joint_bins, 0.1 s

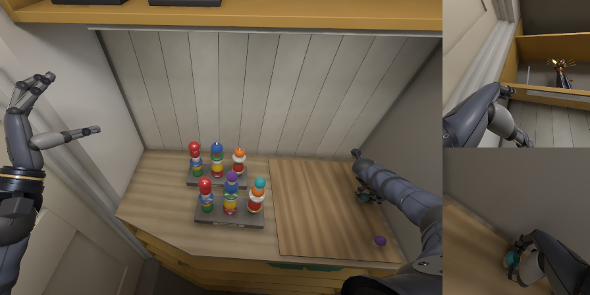R joints 21 55 -38 48 31 -67 109, 381 -698 43, 0 0 -100, -33 -94 0, 32, tips 15 22 124, 23 70 125, 6 68 125, -10 41 63, -22 40 58. L joints 4 34 -4 132 -11 -10 89, 517 183 554, 72 -69 -3, -41 -39 -82, 96, tips 15 12 123, 21 -106 124, 4 -106 125, -13 -107 122, -28 -104 102. Torso joints 896. Camera 127 -20 787, 66 -17 -73, -25 -97 0

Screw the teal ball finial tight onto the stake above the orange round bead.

125 132 129 137 129 127 127 44 128 128 128 129 127 128 128 127 128 128 128 126 128 128 128 128 128 128 128 128 128 128 255 128 128 128 128 128 128 128 128 128 128 128 128 128 128 128 128
